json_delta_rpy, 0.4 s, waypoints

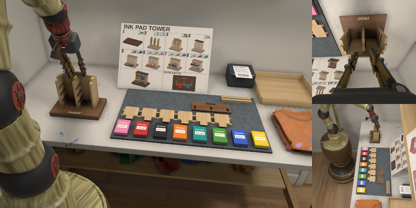R 490 250 163, 32 11 -94, -34 94 -1, 39. Base. Camera -203 -417 662, 74 34 -58, 43 -90 3

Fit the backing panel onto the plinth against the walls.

{"arm": {"position": {"x": -0.3, "y": 0.5, "z": -2.7}, "rotation": {"roll": -0.1, "pitch": 0.1, "yaw": 0.2}, "grip": 0.22}}
